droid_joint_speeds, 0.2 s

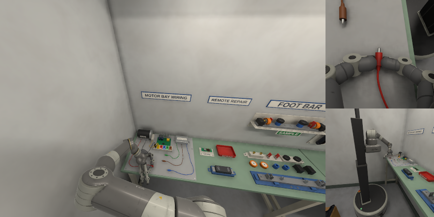R joints -74 78 -54 94 -117 -79 53, 457 179 849, -22 -54 -81, -92 40 -1, 6, tips 0 -17 157, 30 123 159, 0 12 159, -30 119 162. Torso joints 856. Base. Camera 26 146 1740, 80 -10 -60, -12 -99 0

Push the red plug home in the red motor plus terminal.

[0.00, -0.01, -0.01, 0.00, 0.00, -0.01, 0.00, 1.00, 0.000, 0.059, -0.043, 0.000, -0.041, 0.031, 0.000, -0.083, -0.073, 0.000, -0.036, 0.031, 0.000, 0.000, 0.000, 0.00]
